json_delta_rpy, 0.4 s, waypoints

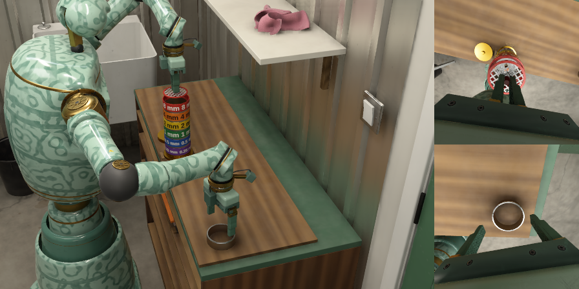R 404 -458 84, 0 0 -100, 27 -96 0, 97. L 387 2 274, 0 0 -100, 1 -100 0, 12. Base. Camera 76 -1545 1076, 23 80 -55, 96 -28 0

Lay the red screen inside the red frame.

{"right": {"position": {"x": -0.6, "y": -4.9, "z": -7.0}, "rotation": {"roll": -0.3, "pitch": -0.2, "yaw": -0.1}}, "left": {"position": {"x": 0.0, "y": 0.0, "z": -1.4}, "grip": 0.00}, "base": {"forward": 0.0, "left": -0.1, "turn_left": 0.0}}
